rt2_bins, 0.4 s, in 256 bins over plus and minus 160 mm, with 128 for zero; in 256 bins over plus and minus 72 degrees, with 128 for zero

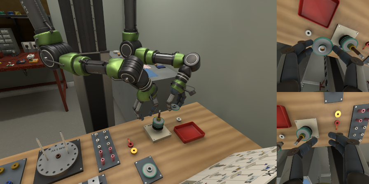R 405 160 162, 0 0 -100, 1 -100 0, 29, tips 0 -23 146, 12 22 147, -12 22 147. L 377 345 139, 0 -1 -100, 25 -97 1, 51, tips 0 34 145, 12 -33 147, -12 -34 146. Base. Camera 821 -75 561, -78 37 -51, 41 91 3

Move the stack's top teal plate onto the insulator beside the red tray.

0 121 180 119 128 128 128 197 128 128 128 128 128 128 128 128 128 121 167 79 129 128 135 182 128 128 128 128 128 128 128 128 128 128 128 128
